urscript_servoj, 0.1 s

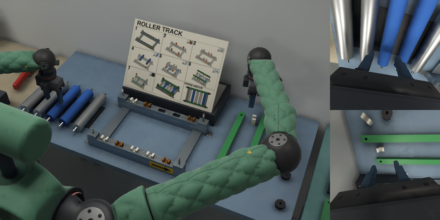R joints 109 49 -113 79 -76 84 -78, 908 -435 143, 0 0 -100, -97 -25 0, 48. L joints 97 69 -97 124 -88 88 -124, 623 345 87, 0 0 -100, 1 -100 0, 57. Torso joints 591. Base. Camera -389 -682 1322, 65 32 -69, 43 -90 -1
servoj([1.9037, 0.8499, -1.9788, 1.3704, -1.3245, 1.4574, -1.3575]) # right
rq_move(144) # right
servoj([1.6932, 1.2026, -1.6908, 2.1703, -1.5431, 1.5360, -2.1694]) # left
rq_move(123) # left
set_torso([0.591])
set_base([0.000, 0.000, 0.0000])

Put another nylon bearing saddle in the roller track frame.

servoj([1.8530, 0.8195, -1.9902, 1.2898, -1.3293, 1.4161, -1.3479]) # right
servoj([1.6942, 1.2033, -1.6901, 2.1714, -1.5420, 1.5366, -2.1691]) # left
set_base([0.000, 0.000, 0.0005])
